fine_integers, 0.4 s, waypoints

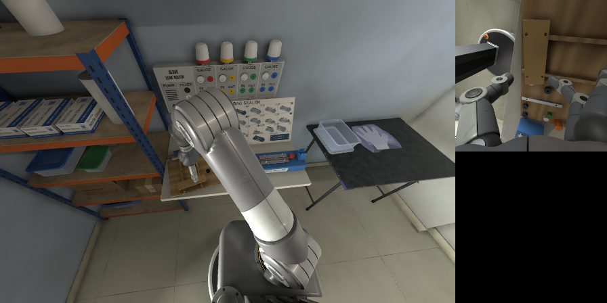R 439 347 944, -20 -7 -98, 92 33 -21, 70, tips 0 -48 176, 30 125 157, 0 45 178, -30 124 157. Base. Camera 15 159 1683, 61 1 -79, 2 -100 0
43875,34705,94363,-17261,-24617,2657,6957,0,-4751,17576,3034,12495,15660,0,4536,17772,-3034,12435,15723,0,0,0

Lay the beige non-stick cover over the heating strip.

43288,36718,90940,-16598,-25047,2693,6995,0,-4794,17580,3034,12431,15637,0,4525,17758,-3034,12462,15698,0,-1,-1
